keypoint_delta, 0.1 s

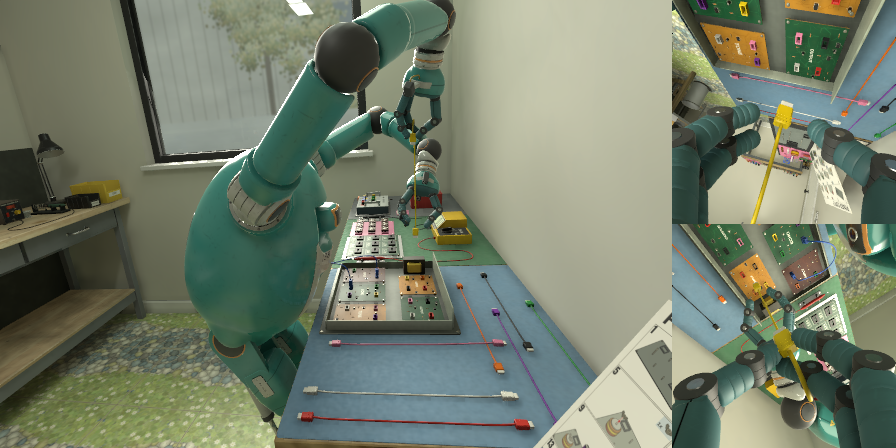R 181 53 878, -11 92 37, -82 -29 50, 0, tips 0 -10 144, 12 14 147, -12 1 143. L 197 291 948, -29 72 -63, 96 23 -18, 36, tips 0 27 145, 12 -26 146, -12 -26 147. Base. Camera 501, -2 28 96, 100 8 0

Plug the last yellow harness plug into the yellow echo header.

R500501500497498502504501498t500508496i500489496m500499499 L505486490495522530496518527t500500500i500500500m500500500 B500500500
